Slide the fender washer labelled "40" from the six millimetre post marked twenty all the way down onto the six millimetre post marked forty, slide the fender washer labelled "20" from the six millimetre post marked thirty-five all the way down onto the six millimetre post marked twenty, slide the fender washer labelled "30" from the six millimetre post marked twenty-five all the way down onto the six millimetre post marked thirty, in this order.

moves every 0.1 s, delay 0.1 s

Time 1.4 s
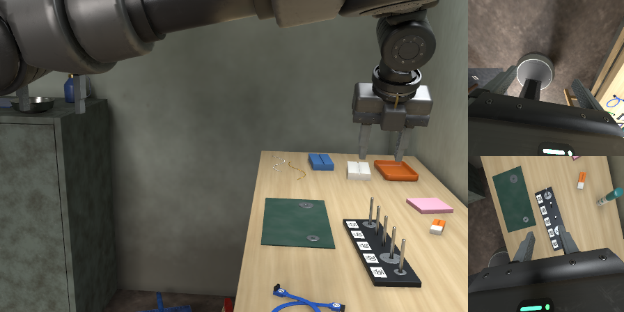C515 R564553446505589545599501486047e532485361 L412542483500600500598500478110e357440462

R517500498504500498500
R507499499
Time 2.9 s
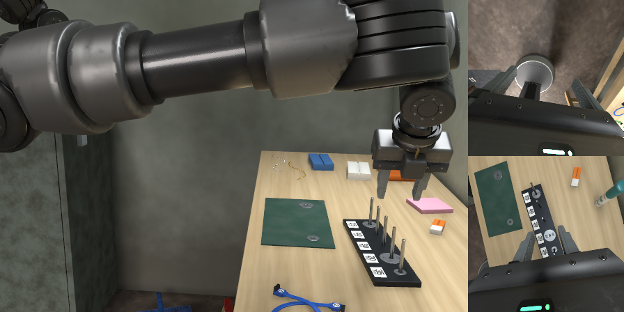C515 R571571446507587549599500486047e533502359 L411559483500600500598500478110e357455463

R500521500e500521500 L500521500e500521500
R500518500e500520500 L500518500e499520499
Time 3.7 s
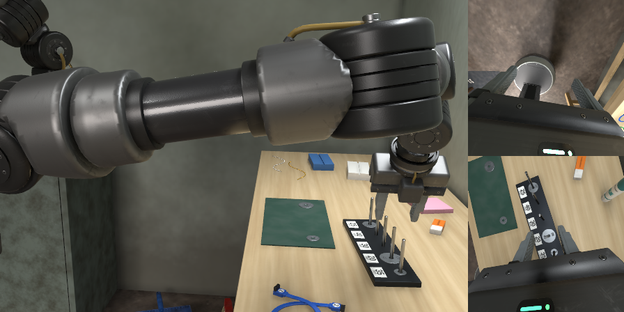C515 R571579446507587549599500486047e532512359 L411568484500600500598500478110e356465462

R499504500
R499512500
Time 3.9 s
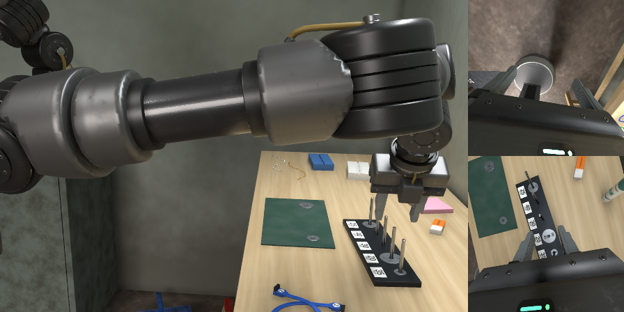C515 R571580446507587549599500486047e532512359 L412568484500600500598500478110e357465462

R499522500
R500530500
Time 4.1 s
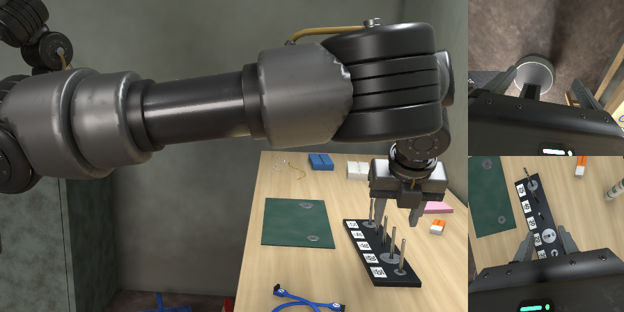C515 R571583446507587549599500486047e533513359 L411568484500600500598500478110e357465462

R500531500
R500525500
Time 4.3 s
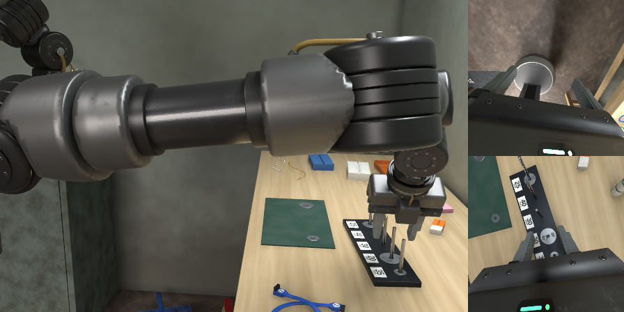C515 R571590446507587549599500486047e533516359 L412568484500600500598500478110e357465462

R499518500
R499511500
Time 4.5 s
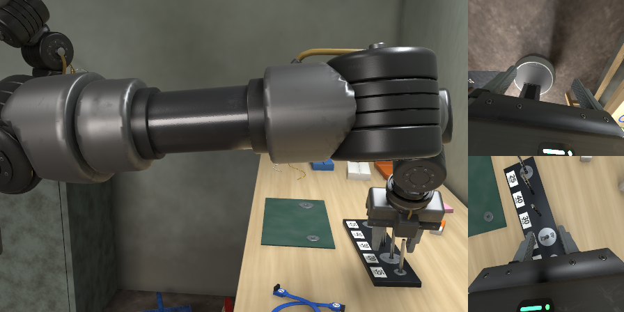C515 R571595446507587549599500487047e534518360 L412568484500600500598500478110e357465462

R500505500
R500503499
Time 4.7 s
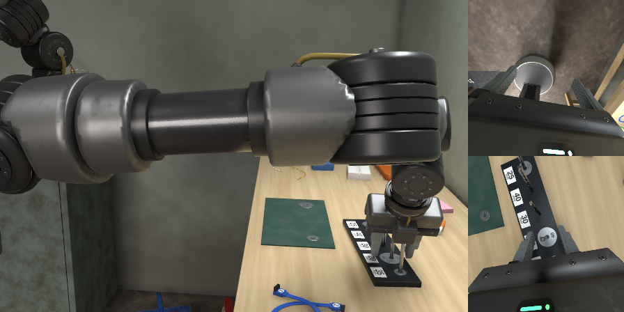C515 R571597446507587549599500486047e534520360 L412568484500600500598500478110e357465462

hold
hold
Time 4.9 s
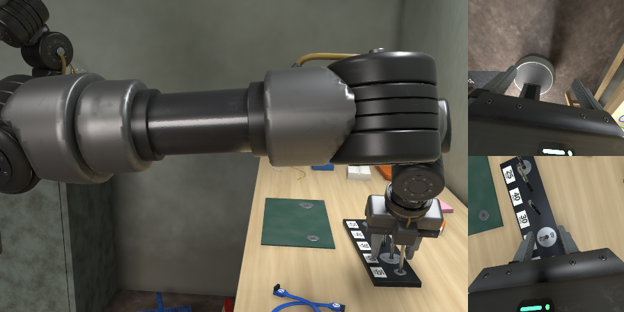C515 R571597446507587550599500486047e534520360 L412568484500600500598500478110e357465462

R500501500500500500482
hold
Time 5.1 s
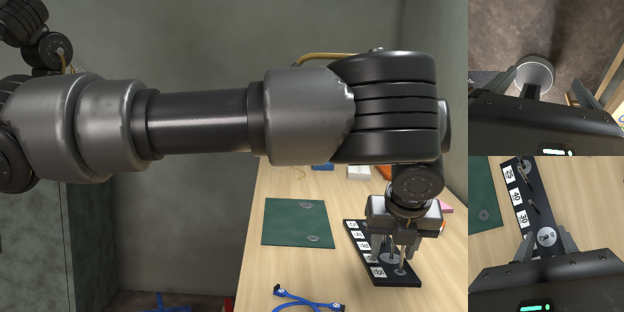C515 R571597446507587550599500486047e534520360 L411568484500600500598500478110e357465462

hold
hold
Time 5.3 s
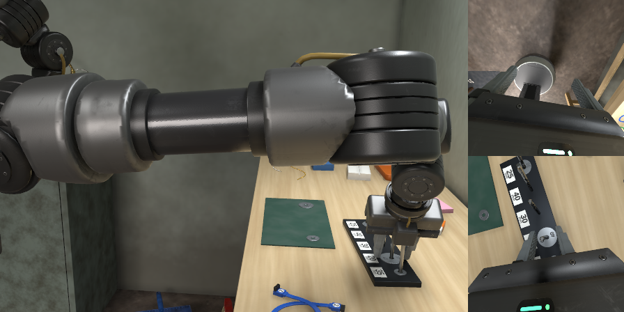C515 R571597446507587550599500486038e534520360 L411568484500600500598500478110e357465462

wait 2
R500497501
R500493501
R499486501
